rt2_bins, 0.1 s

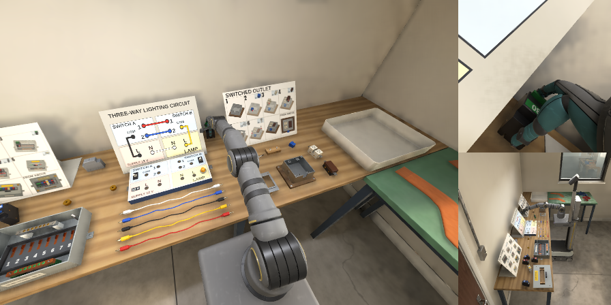R 780 -4 55, 30 8 -95, 95 -8 29, 81, tips 13 -8 104, 18 86 105, 3 86 105. Base. Camera 16 133 682, 64 -22 -74, -32 -95 0

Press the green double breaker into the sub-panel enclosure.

0 128 128 128 128 128 128 0 128 128 128 128 128 128 128 128 128 128 128 128
